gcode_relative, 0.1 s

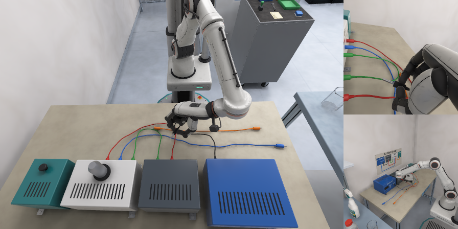R 596 -38 932, 21 -38 -90, -55 -80 22, 0, tips 24 52 154, 26 80 156, 9 64 89, -15 61 79, -32 60 72. Base. Camera 955 -2 1564, -58 -7 -81, -3 100 -6

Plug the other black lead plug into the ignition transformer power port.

G91 G1 X8.5 Y7.0 Z-1.1 A-0.4 B0.4 C3.9 S0.5
